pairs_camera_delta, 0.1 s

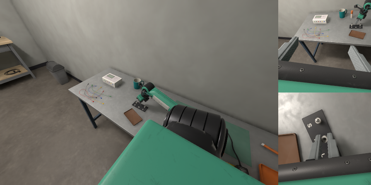R 15 78 922, -24 51 82, 76 -43 49, 13. L -442 81 245, 23 -32 92, 85 53 -3, 110. Camera 728, 0 -75 -66

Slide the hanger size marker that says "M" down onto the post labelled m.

R: position x=+0 y=+2 z=+2 rotation rx=+0.1 ry=-0.1 rz=+0.1 grip=-13 | L: position x=+0 y=+0 z=+0 rotation rx=+0.1 ry=+0.0 rz=+0.0
